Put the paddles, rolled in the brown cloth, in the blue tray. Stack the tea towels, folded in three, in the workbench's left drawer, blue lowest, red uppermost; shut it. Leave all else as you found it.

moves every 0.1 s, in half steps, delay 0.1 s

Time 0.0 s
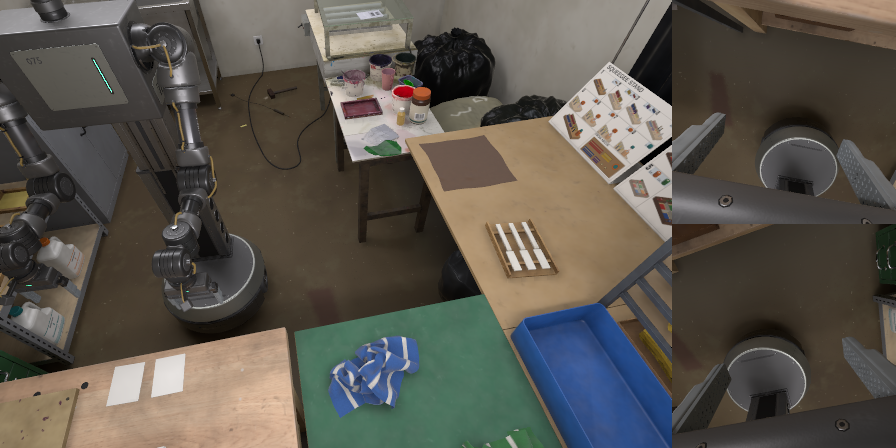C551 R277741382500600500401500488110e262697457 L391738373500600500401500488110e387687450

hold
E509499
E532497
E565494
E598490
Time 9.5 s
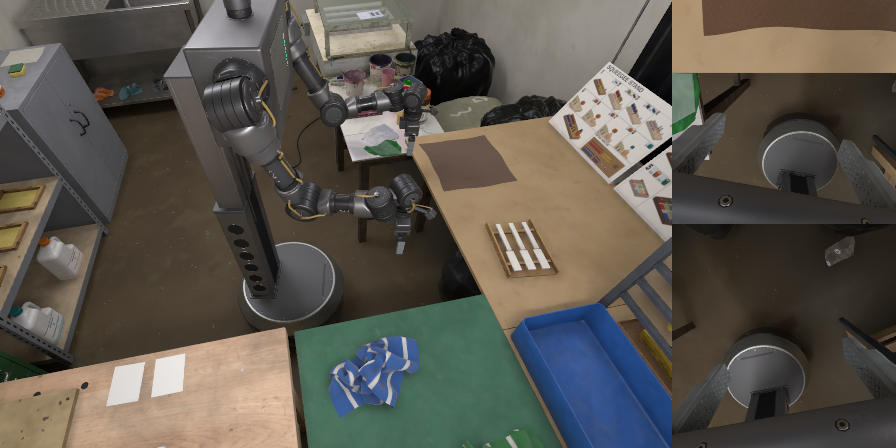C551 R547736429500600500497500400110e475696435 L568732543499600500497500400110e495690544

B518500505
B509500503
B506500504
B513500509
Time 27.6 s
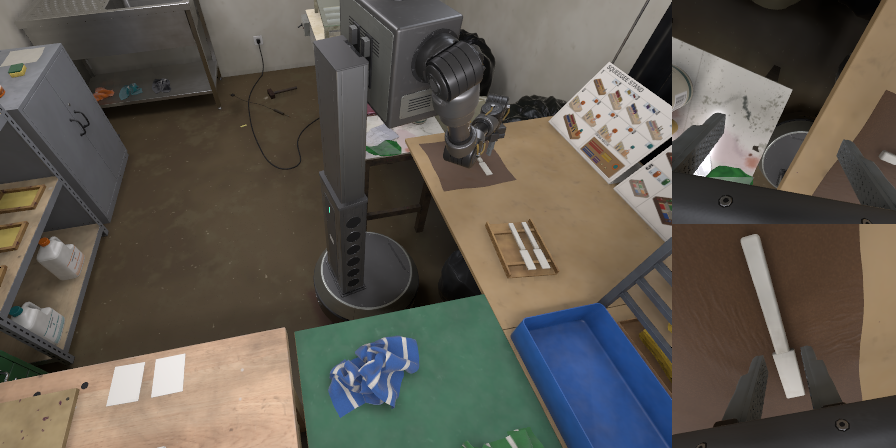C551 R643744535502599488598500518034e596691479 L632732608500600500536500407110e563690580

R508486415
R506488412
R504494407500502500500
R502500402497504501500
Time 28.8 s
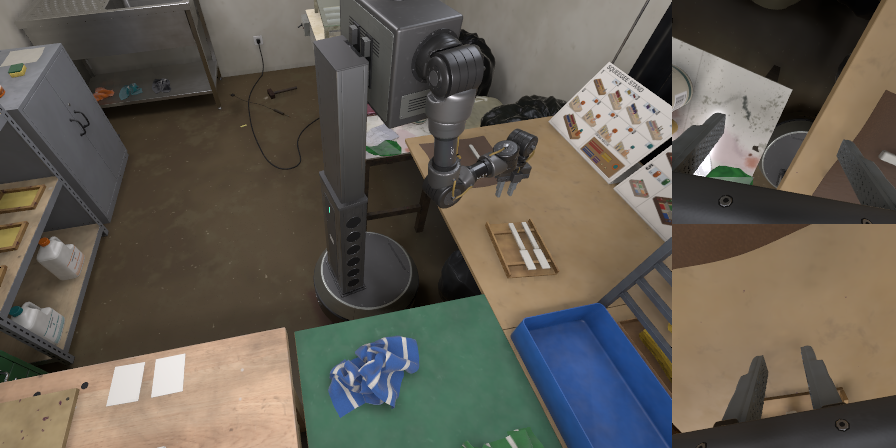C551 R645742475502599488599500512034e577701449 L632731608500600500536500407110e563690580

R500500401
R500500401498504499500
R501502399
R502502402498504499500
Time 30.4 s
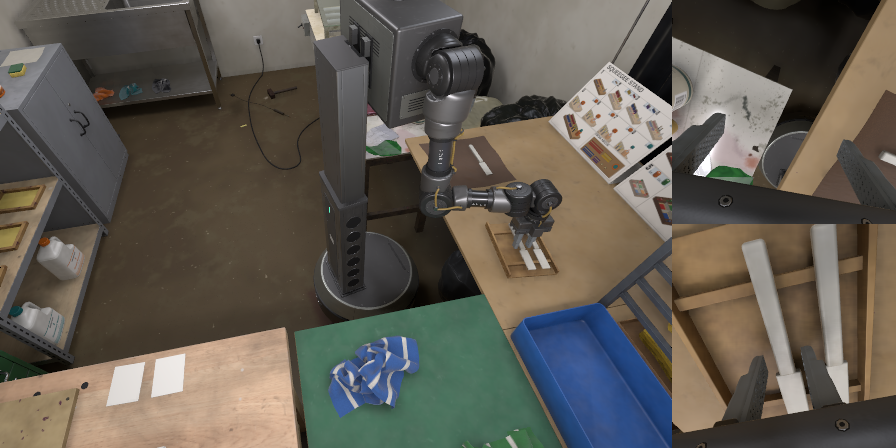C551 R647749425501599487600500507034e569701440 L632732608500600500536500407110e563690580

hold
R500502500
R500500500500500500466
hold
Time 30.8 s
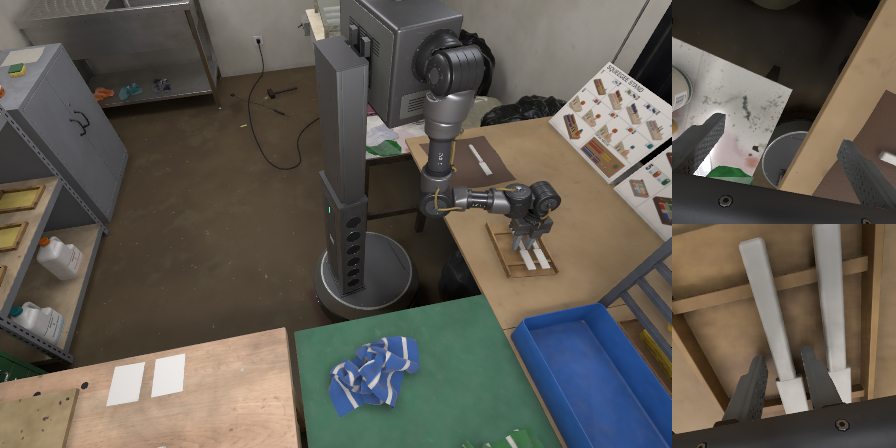C551 R647751425501599487600500507034e569701439 L632731608500600500536500407110e563690580

hold
hold
hold
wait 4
Re497498490
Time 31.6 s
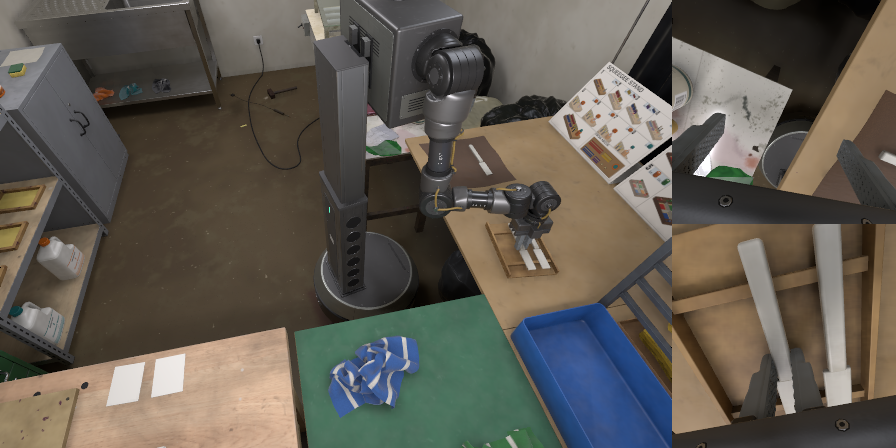C551 R647751425501599487600500507015e569701439 L632731608500600500536500407110e563690580

hold
R500494500
R499482504e498500493
R500472504500502500500
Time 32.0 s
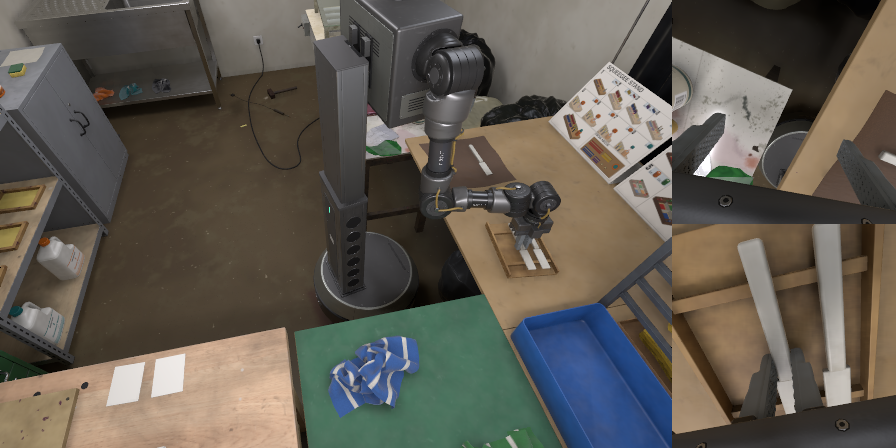C551 R647750425501599487600500507015e569701438 L632731608500600500536500407110e563689580

R500470504
R498472521
R492480559
R488488592500498500500
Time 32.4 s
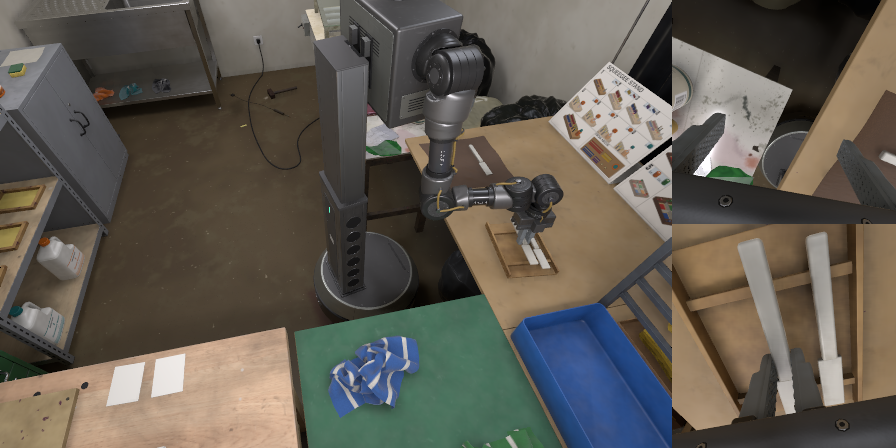C551 R646744429501599487600500506015e569700437 L632731608500600500536500407110e563690580

R486490606500496500500
R489492605
R495496606502496501500
R500500603
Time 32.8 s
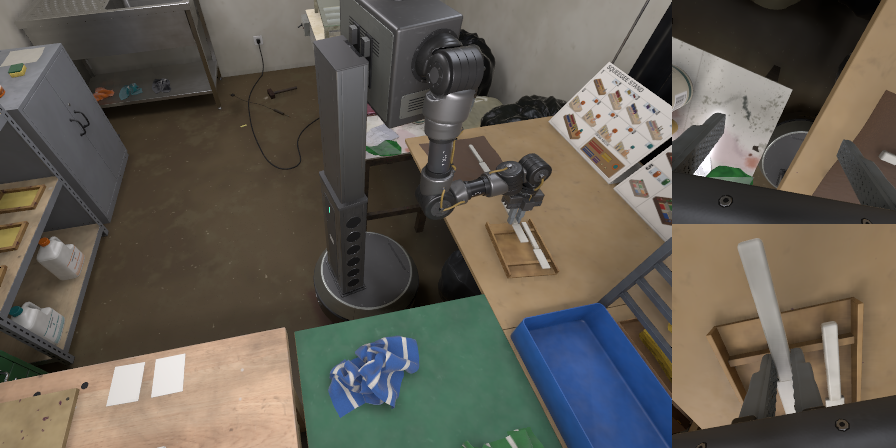C551 R644742448501599486600500508015e569701438 L632731608500600500536500407110e563690580

R502502606502496501500
R500500603
R500500603501498498500
R500500605501496498500
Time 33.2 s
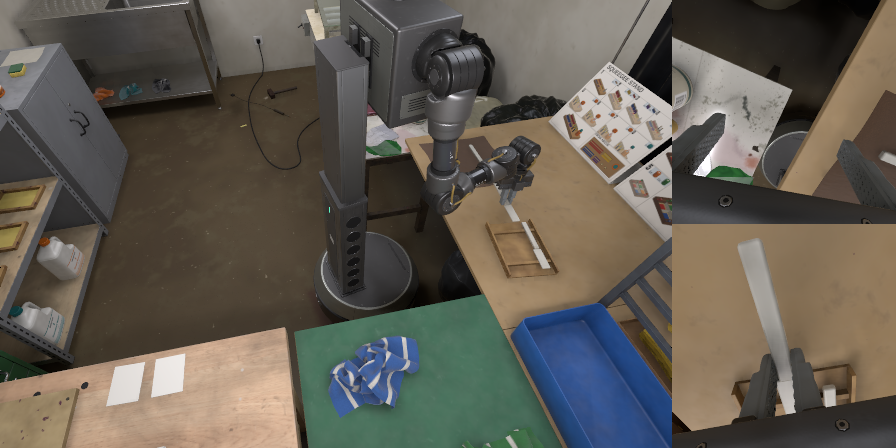C551 R644742473501599487599500511015e577700444 L632731608500600500536500407110e563690580

R500500603502496501500
R503500602
R502500604502496501500
R501500601
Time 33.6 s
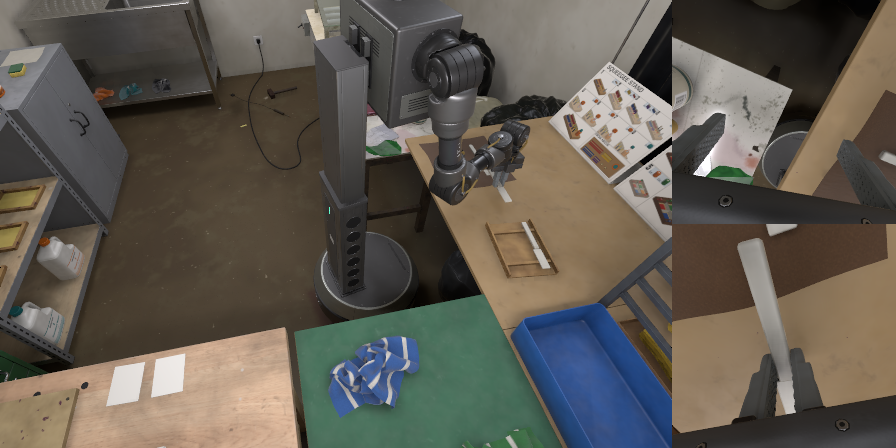C551 R644742496502599487599500513015e586699455 L632731608500600500536500407110e563690580

R499500603500496500500
R499500603
R500500603503498499500
R501502591503496499500
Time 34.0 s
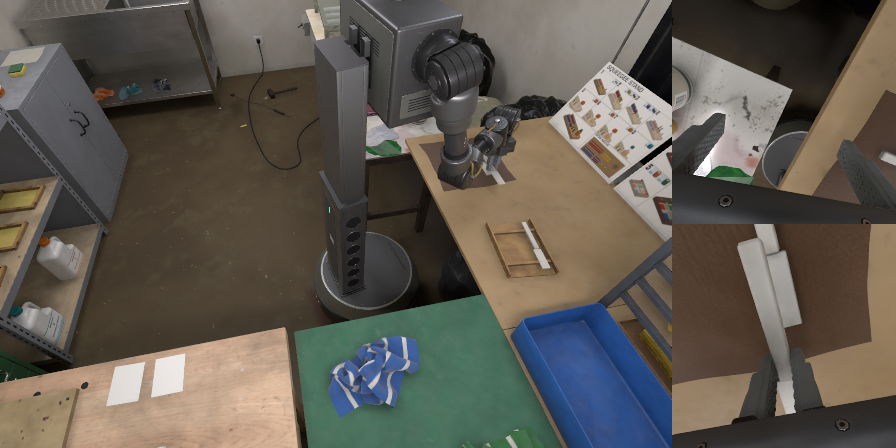C551 R644743518502599486599500516015e593695469 L632731608500600500536500407110e563690580

R498504566
R497508546
R497510535
R497510535
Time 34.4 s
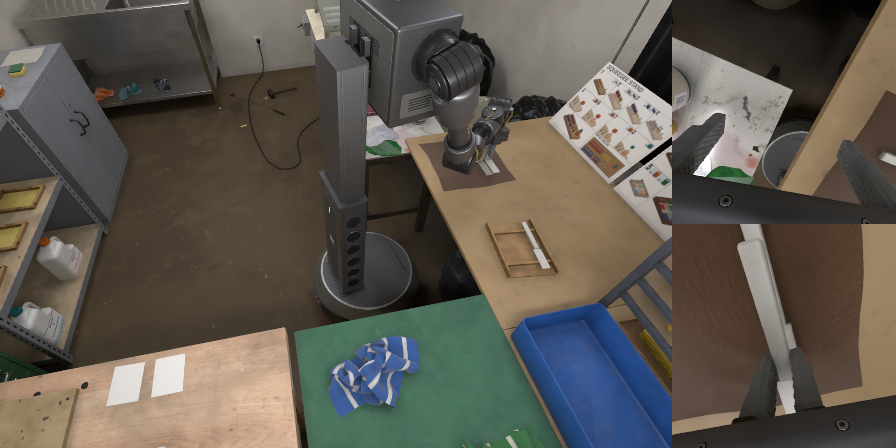C551 R644744532503599487599500517015e596692478 L632732608500600500536500407110e563690580

R496512537
R497508531
R498504516
hold
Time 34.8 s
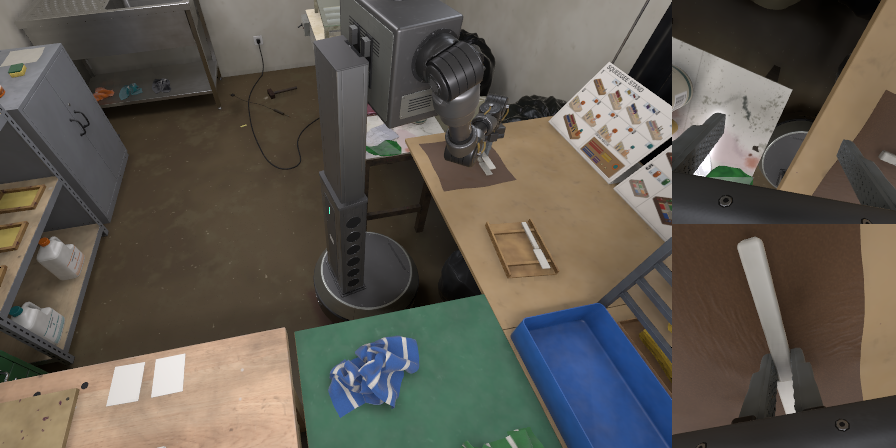C551 R643746539503599487599500517015e597690482 L632732608500600500536500407110e563690580

hold
hold
hold
R498506499
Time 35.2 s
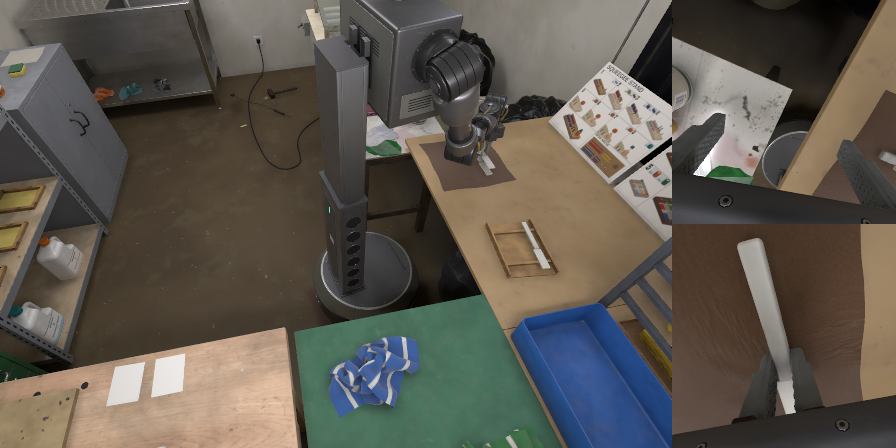C551 R643746539503599487599499517015e597690482 L632731608500600500536500407110e563690580

R499512497
R500514496
R498514495
R498516495499500502500
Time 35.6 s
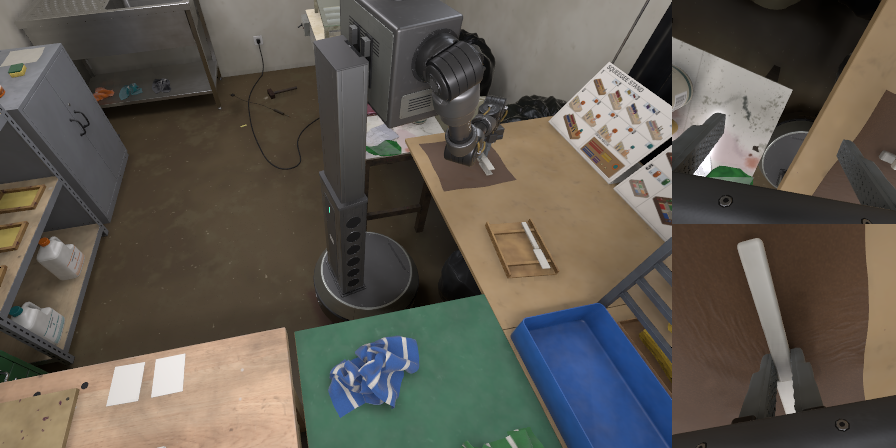C551 R643749539503599487599500517015e597690482 L632732608500600500536500407110e563690580

R498514495499500502519
hold
R498502499
hold
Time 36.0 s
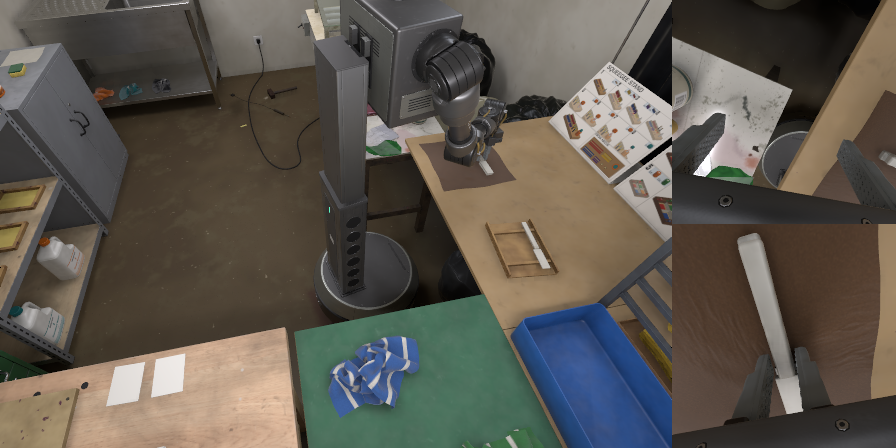C551 R643751538502599487598500517034e597690482 L632732608500600500536500407110e563690580

R500500500
hold
hold
R501484498
R501470496
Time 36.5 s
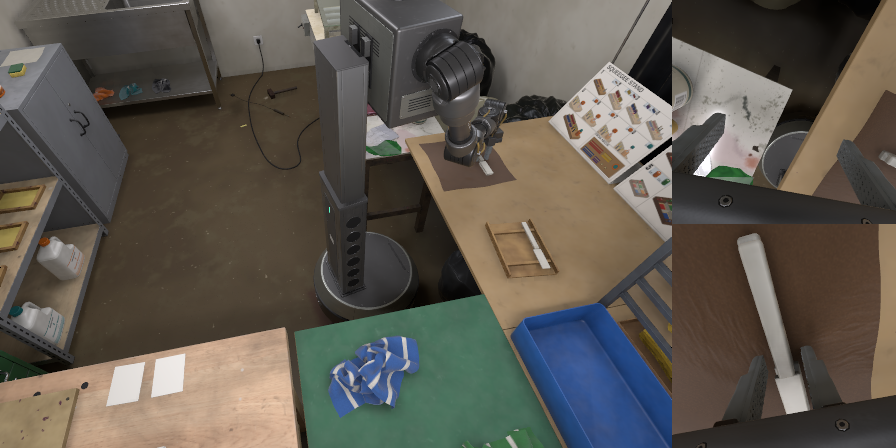C551 R643751538502599487599500517034e597690482 L632732608500600500536500407110e563690580

R502464494
R503466488
R505476461
R508488435
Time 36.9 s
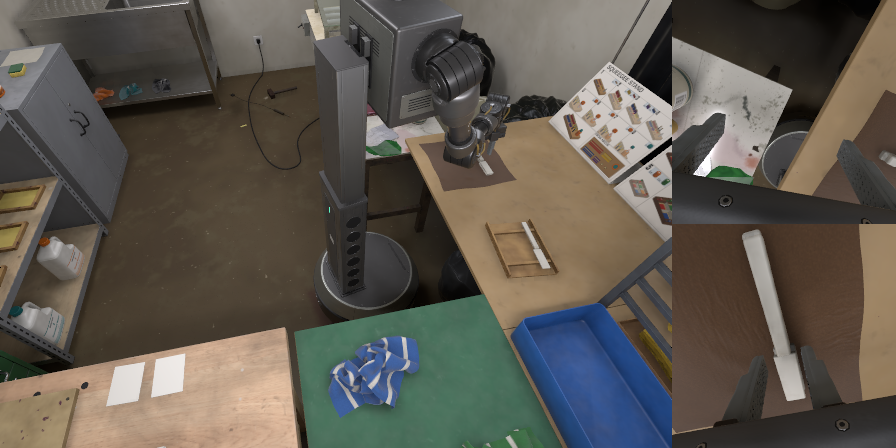C551 R643743534502599487598500517034e596691479 L632732608500600500536500407110e563690580

R510492420
R509494417501500498500
R511496412500502500500
R514500404500504500500
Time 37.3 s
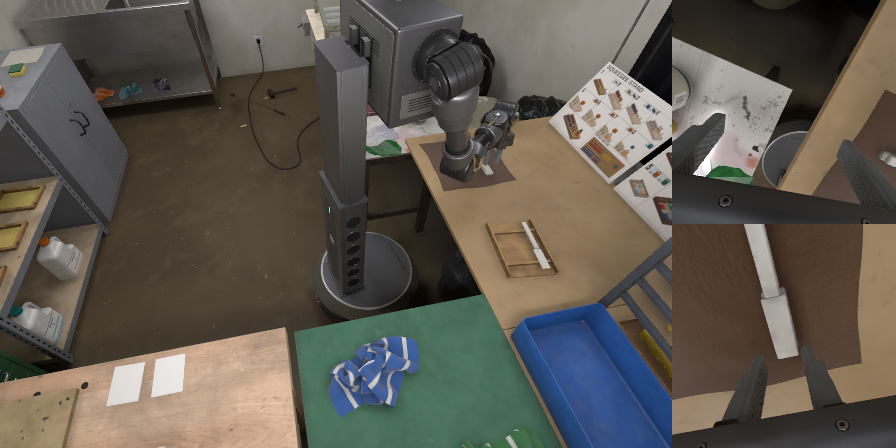C551 R646741516502599488599500517034e592696467 L632731607500600500536500407110e563690580

R514502403500504500500e481514439
R513502402
R513502402498504499500
R513502400
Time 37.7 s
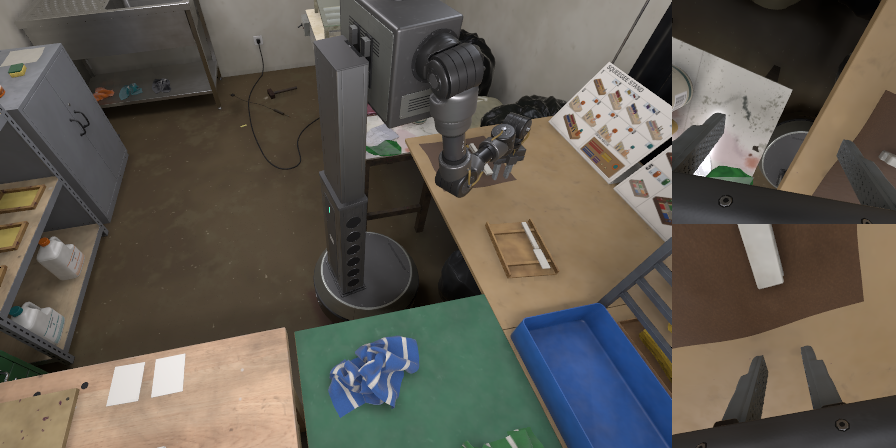C551 R648742497502599488599500515034e588698457 L632732608500600500536500407110e563690580

R514502403498504499500
R514502403
R514500403500504500500
R513500402
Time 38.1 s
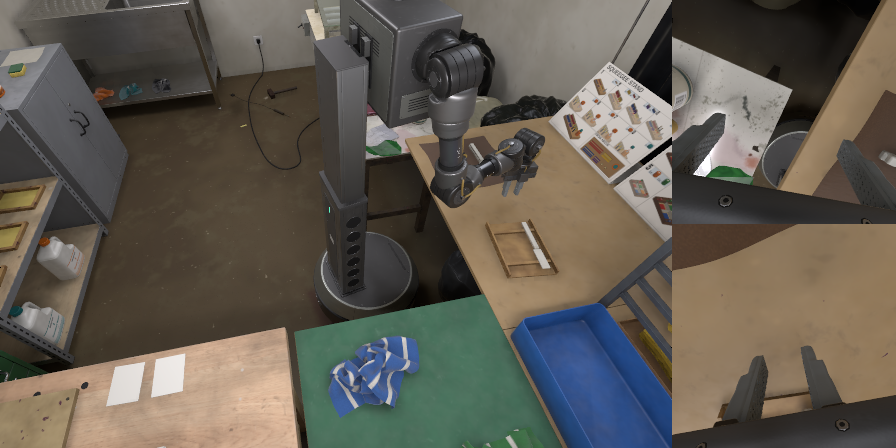C551 R651742476502599488599500512034e583700448 L632732608500600500536500407110e563690580

R513500400498504499500
R513502402498504499500
R514502403
R514502403499504502500
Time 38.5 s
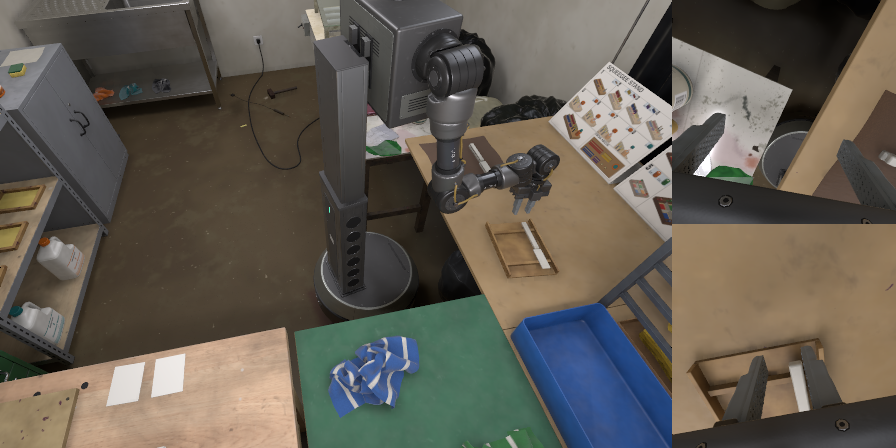C551 R654742454502599488600500509034e579700443 L632731608500600500536500407110e563690580

R514500403
R513502406498504499500
R508506430
R506512453
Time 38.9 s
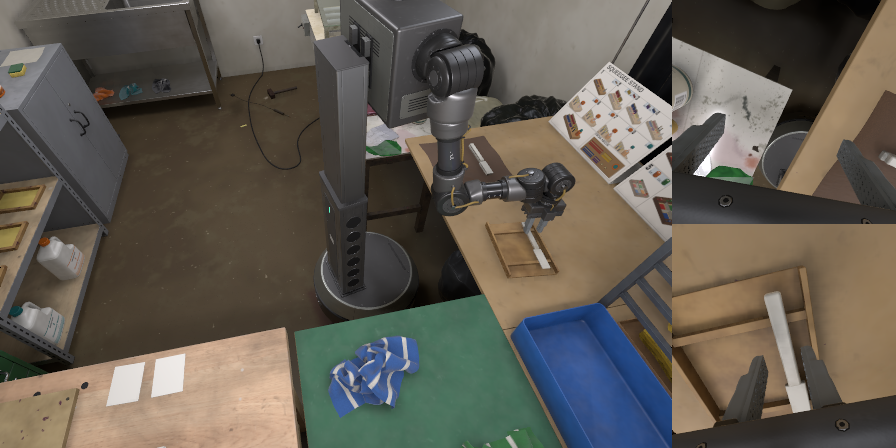C551 R657743434501599488600500507034e580700440 L632732608500600500536500407110e563690580

R505514465
R505514470
R503514482
R500514494
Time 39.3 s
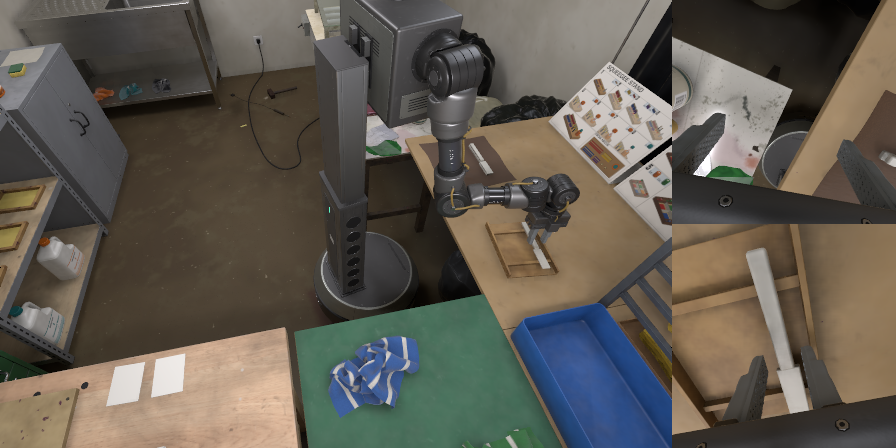C551 R658746426501599487600500507034e581699438 L632732608500600500536500407110e563690580

R498514499
R498514499
R500514500
R500514500
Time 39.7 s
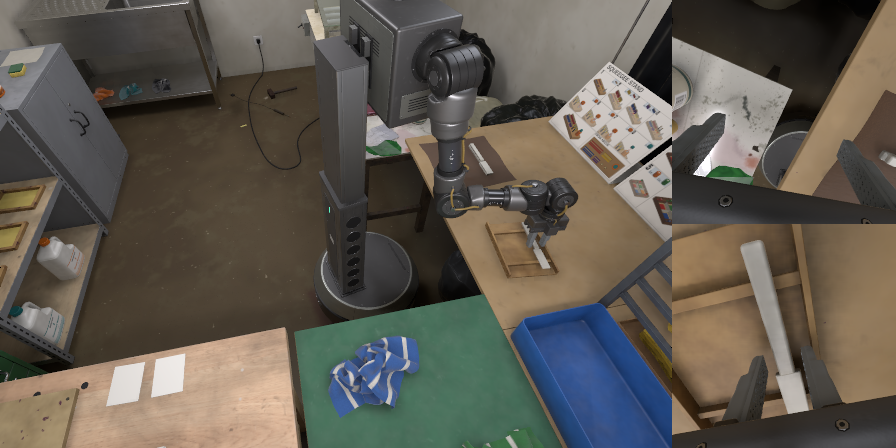C551 R658749426501599487600500507034e580699438 L632731608500600500536500407110e563690580

R500508500
hold
hold
R499500502500500500466
hold
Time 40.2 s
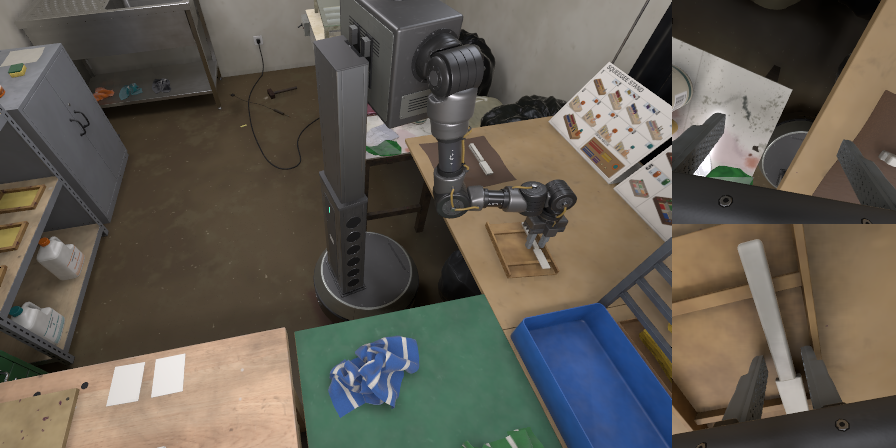C551 R658751426501599487600500507034e580699437 L632731608500600500536500407110e563690580

R500500500
hold
hold
hold
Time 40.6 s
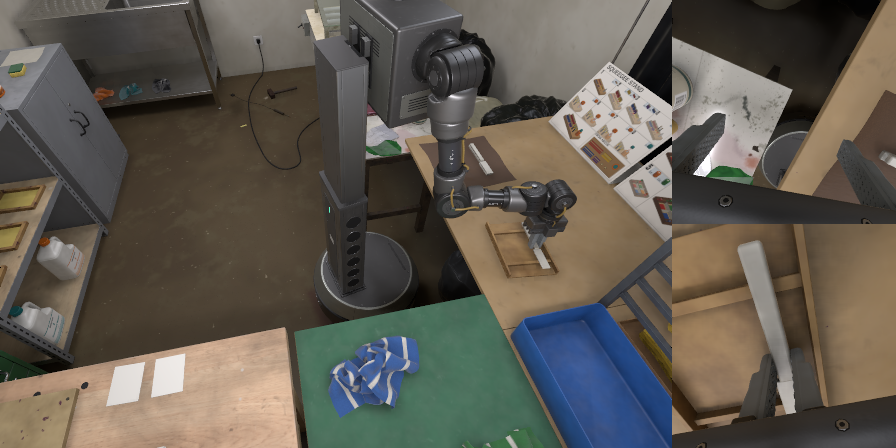C551 R658751426501599487600500507015e580699437 L632731608500600500536500407110e563690580

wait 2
R499486502
R499472504
R500468504
R498470510
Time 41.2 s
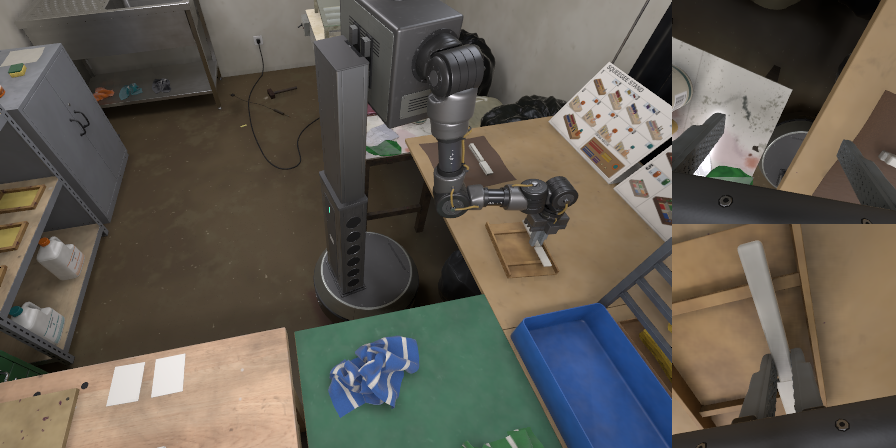C551 R658747426501599487600500507015e580699438 L632731608500600500536500407110e563690580

R494478547500498500500
R489486588
R486492608500496500500
R485492610
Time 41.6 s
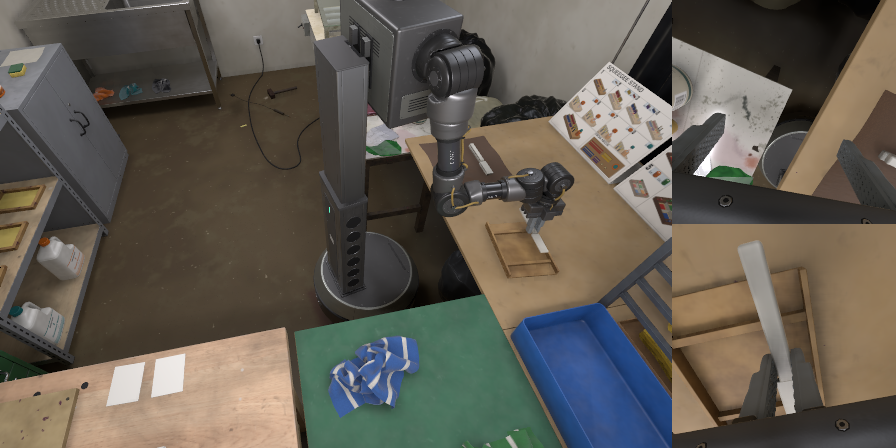C551 R657743439501599487600500508015e579700439 L632731607500600500536500407110e563690580

R486494608502498501500
R486498602502496501500
R486500602
R486500602502498501500
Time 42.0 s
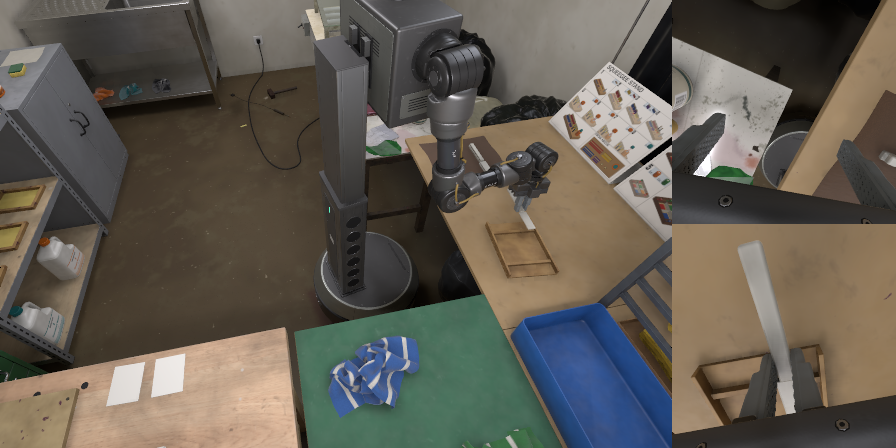C551 R653742464502599487599500511015e580700444 L632731608500600500536500407110e563690580

R486500602502496501500e520498525
R486500602
R486500602500496500500
R485500599
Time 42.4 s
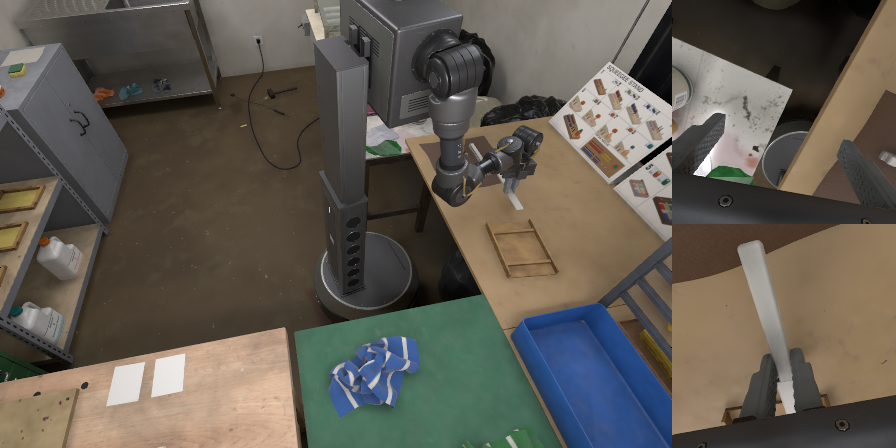C551 R650742484502599487599500513015e584700449 L632731608500600500536500407110e563690580

R485500599502496501500
R487498600
R487498600502498501500
R485500599500496500500
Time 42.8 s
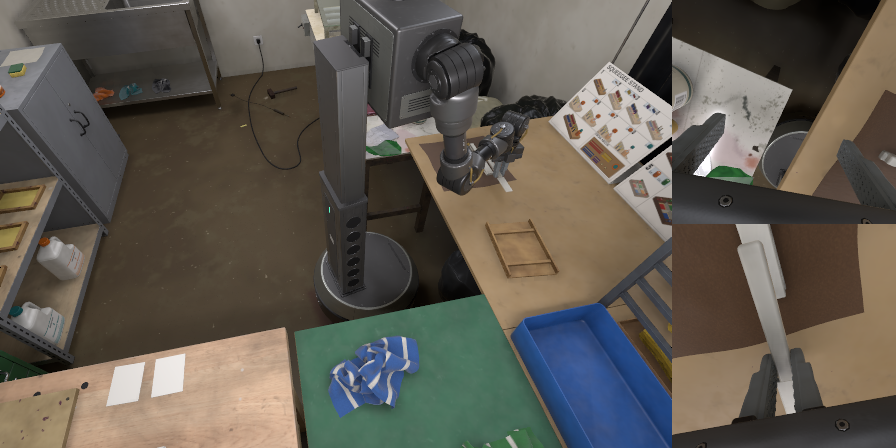C551 R647742509502599487599500515015e591697462 L632731608500600500536500407110e563690580

R484500601
R486498596503496499500
R491502572503498499500
R493506545
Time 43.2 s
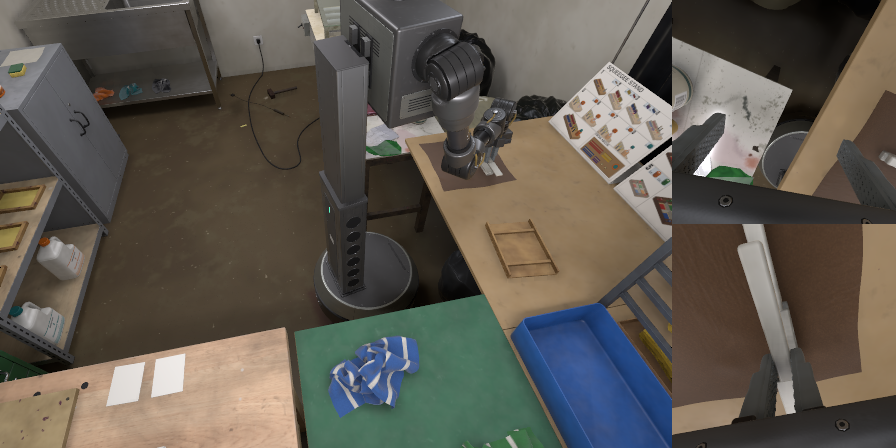C551 R644742528503599487598500517015e595693474 L632732608500600500536500407110e563690580

R494510532
R497510531
R497508531
R495508528
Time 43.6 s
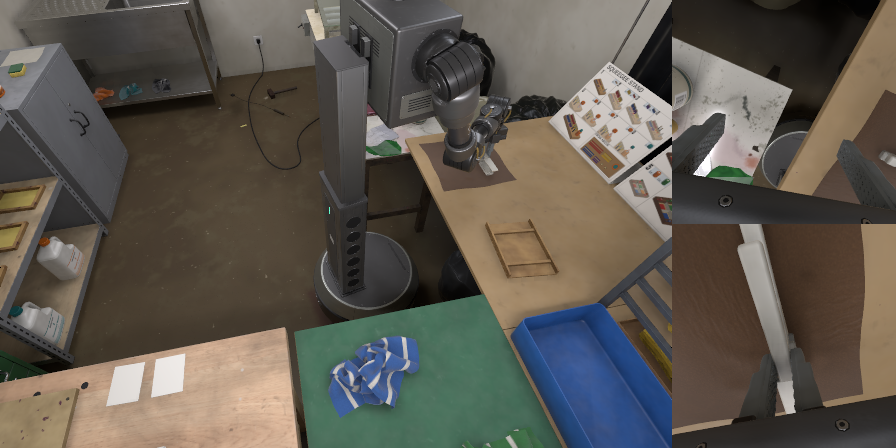C551 R643744535503599487598500517015e596691479 L632731608500600500536500407110e563690580

R497504518
hold
hold
hold
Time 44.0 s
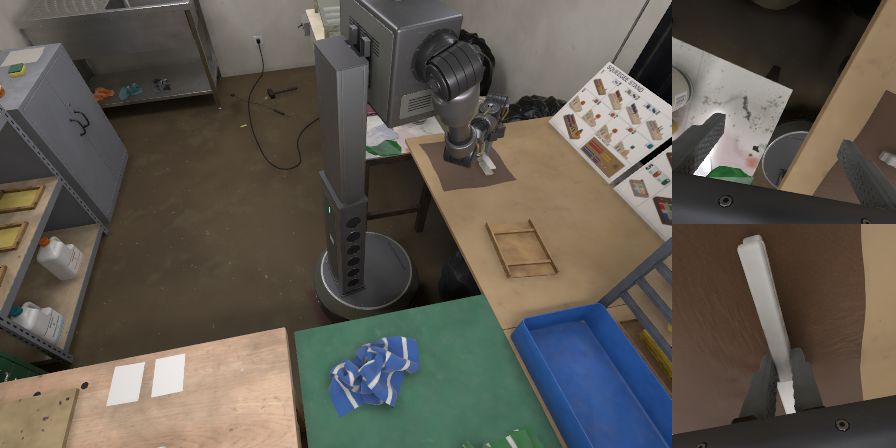C551 R643745538503599488598499517015e597691481 L632732608500600500536500407110e563690580

hold
R500506500
R499510502
R497512501499500502500
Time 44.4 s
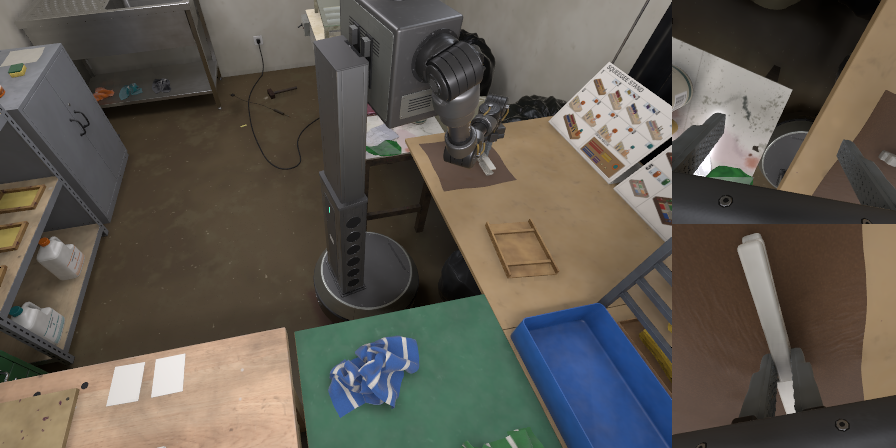C551 R643746537503599487598500517015e597691481 L632732608500600500536500407110e563690580

R498512499
R500512500
R500512500500500500519
hold
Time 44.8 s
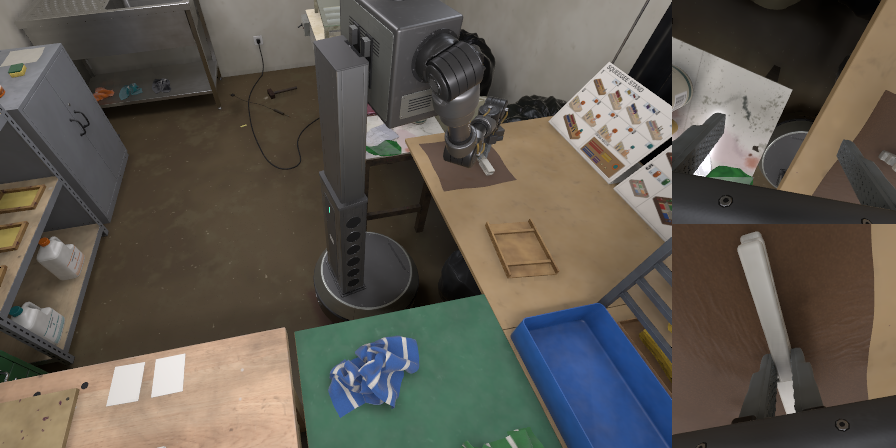C551 R643749538502599487598500517015e597690481 L632731608500600500536500407110e563690580

hold
hold
hold
R500500500
